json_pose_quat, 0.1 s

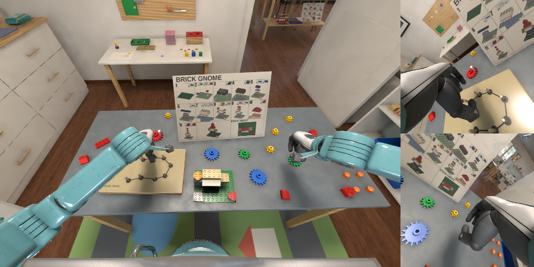R 429 -321 143, 0 0 -100, 99 -15 0, 3, tips 18 34 106, 18 60 107, 6 44 74. L 461 179 117, 0 0 -100, -96 -27 0, 28, tips 16 -17 109, 16 -76 107, 6 -44 74. Base. Head 0 52. Camera 139 0 630, 62 0 -78, 0 -100 0
{"right": {"position": [0.429, -0.321, 0.143], "rotation": [0.001, -0.758, -0.652, 0.000], "gripper": 0.003, "thumb": [0.018, 0.034, 0.106], "index": [0.018, 0.060, 0.107], "middle": [0.006, 0.044, 0.074]}, "left": {"position": [0.461, 0.179, 0.117], "rotation": [0.001, 0.798, -0.603, 0.003], "gripper": 0.028, "thumb": [0.016, -0.017, 0.109], "index": [0.016, -0.076, 0.107], "middle": [0.006, -0.044, 0.074]}, "base": [0.000, 0.000, 0.000], "head": [0.000, 0.901]}

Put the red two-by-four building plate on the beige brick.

{"right": {"gripper": 0.002, "middle": [0.006, 0.044, 0.075]}, "left": {"position": [0.484, 0.238, 0.108], "rotation": [-0.001, 0.828, -0.560, 0.002], "gripper": 0.030, "thumb": [0.016, -0.015, 0.109], "index": [0.016, -0.075, 0.107], "middle": [0.006, -0.044, 0.075]}}
